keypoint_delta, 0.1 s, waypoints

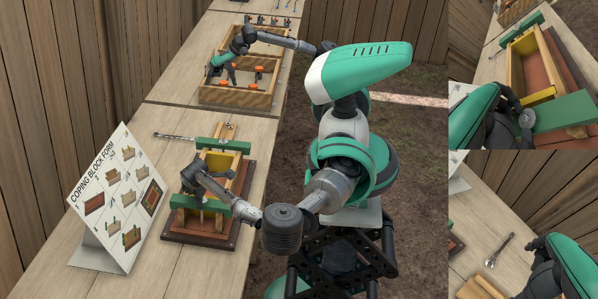R 6 884 1758, 1 100 0, -100 1 2, 66, tips 15 -10 124, 15 101 125, 6 43 74, -10 40 66, -22 39 60. L -52 1022 1209, 0 100 0, 7 0 -100, 15, tips 17 -25 107, 18 -66 108, 6 -44 68, -10 -41 60, -21 -40 55. Base. Camera 1148, 1 56 83, 100 -3 0

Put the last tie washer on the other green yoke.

R507530509483501483518501517t500512501i500490500m500500500r500500499l500500500 L500499501501501495501501504t500502500i500499500m500500500r500500500l501499499 B500499500
